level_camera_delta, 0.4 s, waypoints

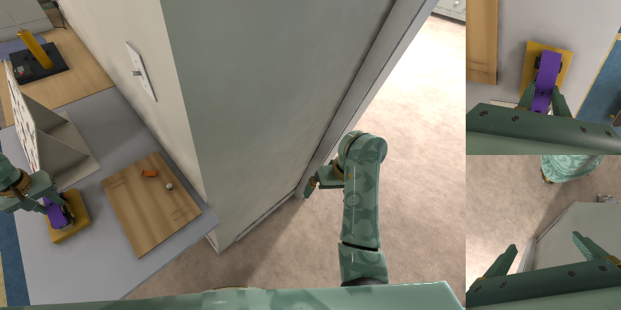R 279 570 276, 0 100 0, -100 0 -5, 110. L -527 583 240, 0 100 0, -78 0 -62, 31. Base. Camera 660, 0 81 59, 100 0 0

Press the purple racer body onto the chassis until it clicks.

R500500500 L502511499500500500489 B500500500
